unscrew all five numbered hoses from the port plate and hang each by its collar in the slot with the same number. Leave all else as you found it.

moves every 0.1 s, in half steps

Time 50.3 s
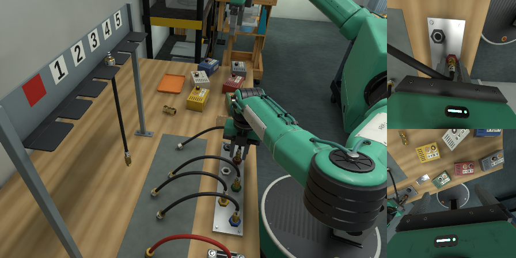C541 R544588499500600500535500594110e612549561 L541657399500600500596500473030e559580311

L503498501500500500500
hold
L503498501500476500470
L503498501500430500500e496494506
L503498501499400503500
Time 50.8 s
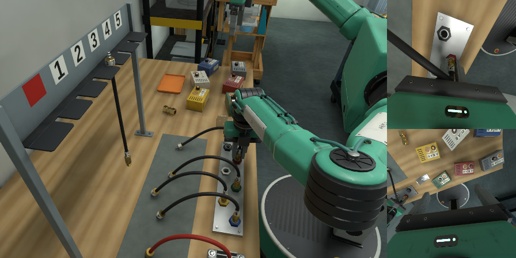C541 R544588499500600500535500594110e612549561 L541657399501600500600499508017e559580311

L501498502499392503500
L501498502500390500500e496500502
L501498502501390502500
L503498501499390503500
L503498501501390502500e499500503
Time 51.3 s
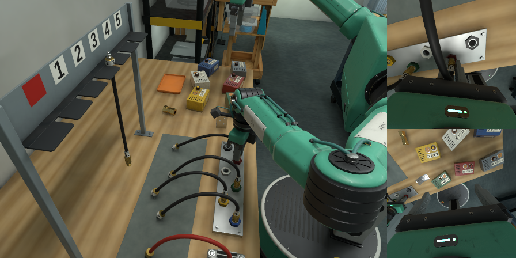C541 R544588499500600500535500594110e612548561 L541657399501600500552500585017e559580311

L503498501499392503500
L504498503499390503500
L504498503499390503500e495500504
L504498503501392502500
L502498504501392502500e497498504
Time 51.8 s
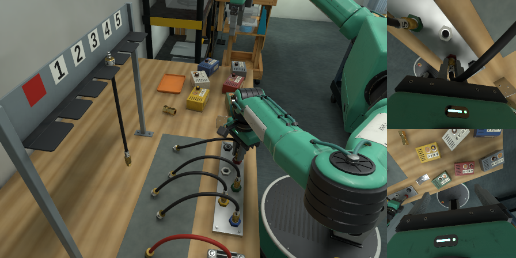C541 R544588499500600500535500594110e612548561 L541657399500600500444500583017e559580311

L502498504499392503500
L502498504499408503500
L502498504501436502500
L502498504500490500513
L502500504500556500500e496492506
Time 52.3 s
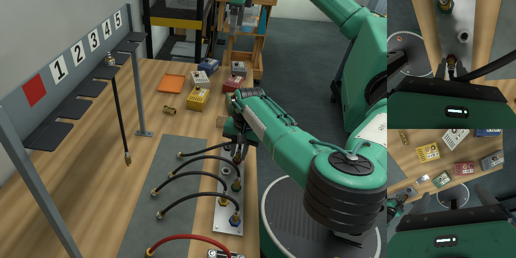C541 R544588499500600500535500594110e612548561 L541657399501600500409501541025e559581311

L502500504500598500500
L503498501502608499500
L504498498502610499500
L502498499500610500500e497496504
L501498502500608500500
